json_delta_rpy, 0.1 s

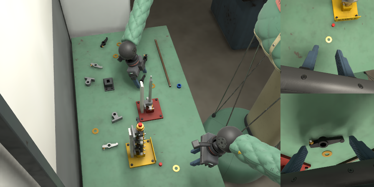R 660 -190 787, -31 15 -94, -48 -88 1, 98. L 565 349 941, 40 -15 -90, -34 -94 0, 40. Base. Camera 856 728 1981, -12 -56 -82, -98 20 0

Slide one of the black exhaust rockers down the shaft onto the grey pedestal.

{"right": {"position": {"x": 0.8, "y": -0.3, "z": 1.2}, "rotation": {"roll": 2.9, "pitch": 5.4, "yaw": 0.2}}}
